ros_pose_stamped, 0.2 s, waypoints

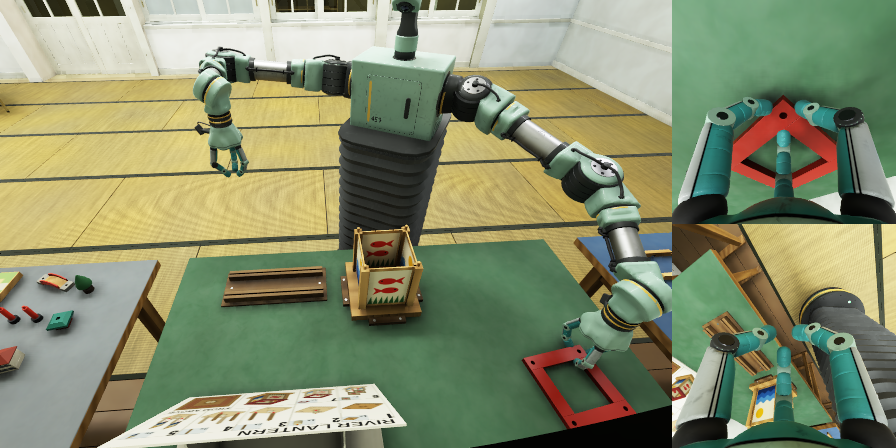R 437 -368 251, 0 0 -100, -88 47 0, 22, tips 0 -19 147, 17 9 146, -16 9 146. L 444 646 14, 0 0 -100, -39 92 0, 32, tips 0 23 146, 20 -12 145, -22 -13 146. Base. Camera 1023 265 763, -66 -33 -67, -44 90 0
right_pose: {position: {x: 0.4369, y: -0.3681, z: 0.2507}, orientation: {x: -0.515, y: 0.857, z: 0.000, w: 0.002}}
right_gripper: {position: 0.0220}
right_thumb: {thumb_x: 0.0000, thumb_y: -0.0188, thumb_z: 0.1465}
right_index: {index_x: 0.0168, index_y: 0.0093, index_z: 0.1465}
right_middle: {middle_x: -0.0165, middle_y: 0.0093, middle_z: 0.1460}
left_pose: {position: {x: 0.4444, y: 0.6456, z: 0.0139}, orientation: {x: -0.197, y: 0.980, z: 0.000, w: 0.001}}
left_gripper: {position: 0.0317}
left_thumb: {thumb_x: 0.0000, thumb_y: 0.0226, thumb_z: 0.1457}
left_index: {index_x: 0.0204, index_y: -0.0116, index_z: 0.1454}
left_middle: {middle_x: -0.0218, middle_y: -0.0130, middle_z: 0.1457}
base: {forward: 0.0000, left: 0.0000, turn_left: 0.000}

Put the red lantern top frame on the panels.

right_pose: {position: {x: 0.4368, y: -0.3681, z: 0.2508}, orientation: {x: -0.515, y: 0.857, z: 0.001, w: 0.002}}
right_gripper: {position: 0.0224}
right_thumb: {thumb_x: 0.0000, thumb_y: -0.0191, thumb_z: 0.1466}
right_index: {index_x: 0.0175, index_y: 0.0096, index_z: 0.1465}
right_middle: {middle_x: -0.0169, middle_y: 0.0092, middle_z: 0.1458}
left_pose: {position: {x: 0.4447, y: 0.6455, z: 0.0326}, orientation: {x: -0.197, y: 0.980, z: 0.000, w: 0.000}}
left_gripper: {position: 0.0167}
left_thumb: {thumb_x: 0.0000, thumb_y: 0.0021, thumb_z: 0.1358}
left_index: {index_x: -0.0035, index_y: 0.0023, index_z: 0.1315}
left_middle: {middle_x: 0.0039, middle_y: 0.0019, middle_z: 0.1307}
base: {forward: 0.0001, left: -0.0002, turn_left: -0.001}
